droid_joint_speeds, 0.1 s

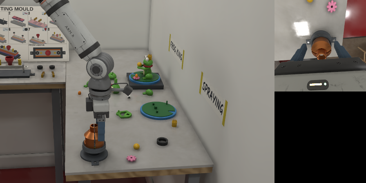R joints 35 40 101 0 38 -23, 508 -317 90, 0 0 -100, -21 -98 0, 80. Torso joints 527. Camera 186 -1394 732, 35 84 -41, 93 -36 4

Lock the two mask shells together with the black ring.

[-0.24, 0.36, -0.91, 0.00, 0.54, 0.24, 0.47, -0.001]
